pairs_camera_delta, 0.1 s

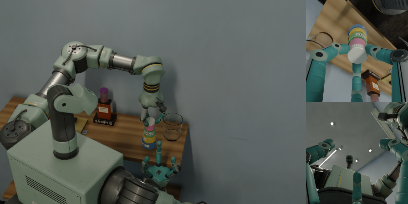R 25 189 1433, 3 -80 -60, -88 -30 36, 88, tips 0 -52 146, 46 26 146, -45 26 147. L -11 70 1560, -3 80 60, -52 50 -70, 31, tips 0 25 145, 21 -11 146, -19 -12 146. Base. Camera 1165, 3 -80 -60

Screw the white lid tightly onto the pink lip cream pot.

R: position x=+0 y=+0 z=+0 grip=+1 thumb thumb_x=+0 thumb_y=+0 thumb_z=+0 index index_x=+0 index_y=+0 index_z=+0 middle middle_x=+0 middle_y=+0 middle_z=+0 | L: position x=-2 y=+24 z=+34 rotation rx=+0.0 ry=-2.0 rz=-1.5 grip=-15 thumb thumb_x=+0 thumb_y=-18 thumb_z=-8 index index_x=-23 index_y=+13 index_z=-13 middle middle_x=+19 middle_y=+13 middle_z=-11 | base forward=+0 left=+0 turn_left=+0.0
